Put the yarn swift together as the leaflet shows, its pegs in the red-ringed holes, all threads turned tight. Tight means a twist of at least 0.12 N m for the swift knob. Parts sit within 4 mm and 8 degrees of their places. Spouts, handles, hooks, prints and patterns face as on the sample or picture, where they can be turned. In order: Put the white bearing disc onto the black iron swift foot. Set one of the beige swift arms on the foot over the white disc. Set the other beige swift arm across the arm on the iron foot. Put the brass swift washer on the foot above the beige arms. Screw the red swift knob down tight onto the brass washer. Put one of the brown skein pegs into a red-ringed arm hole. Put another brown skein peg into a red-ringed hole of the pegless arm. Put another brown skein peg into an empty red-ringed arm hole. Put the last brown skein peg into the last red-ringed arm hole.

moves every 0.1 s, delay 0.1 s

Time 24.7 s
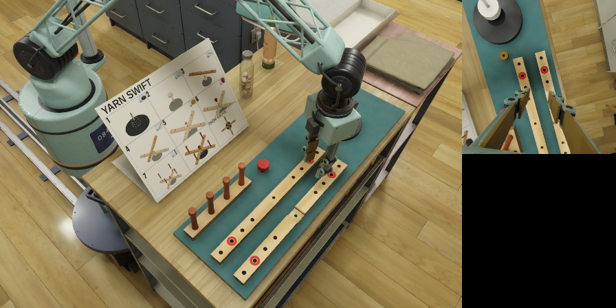C552 R561716409500600501546501411053e468568446

R477509452499483500500
R478509454499484500500
R483512465498487501500
R489515476498490501500
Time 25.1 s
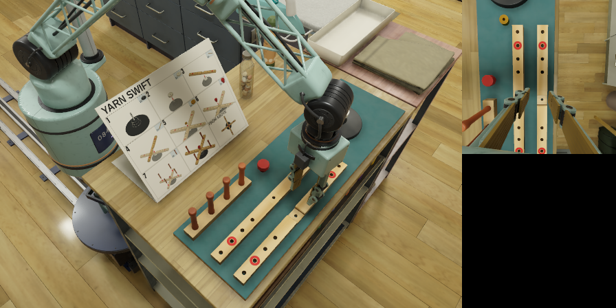C552 R551720388501600501567501425053e464570433

R495514489
R498510496499498500500
R500507500
R500504500
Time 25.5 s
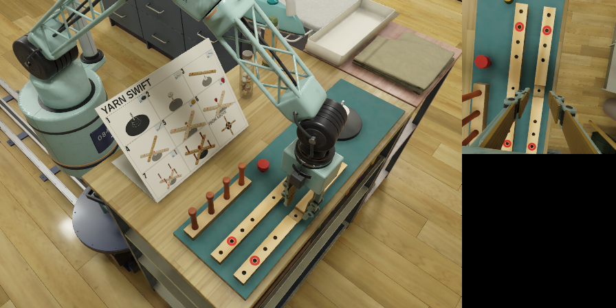C552 R548726382500600501574501433053e464573429

R500502500499500500500
hold
hold
hold
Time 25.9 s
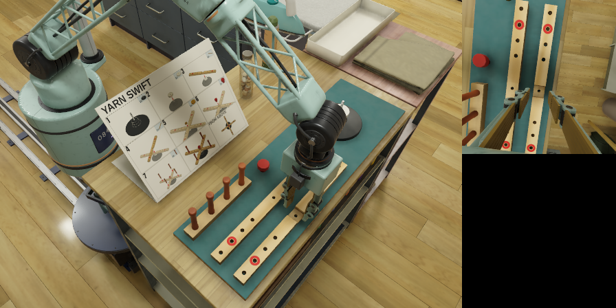C552 R548727381500600500574500433053e465573429

R500504501
R500510501
R501517500
R501520500
R500518500
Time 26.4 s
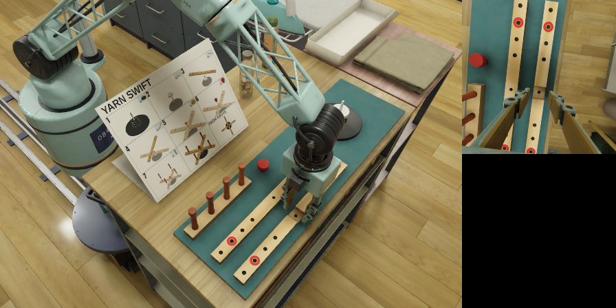C552 R548731382500600500574500433053e466575428

R500513500
R500508500
R500504500
R500501500
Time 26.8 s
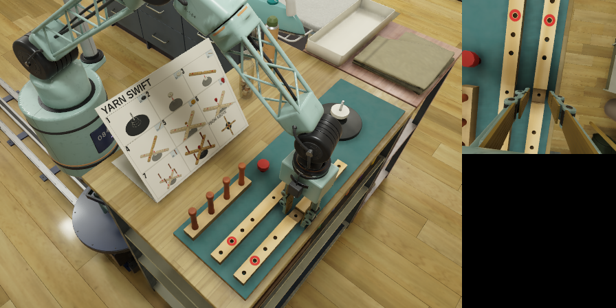C552 R548737382500600500574500433053e468578427

R500500500500500500474
hold
hold
hold
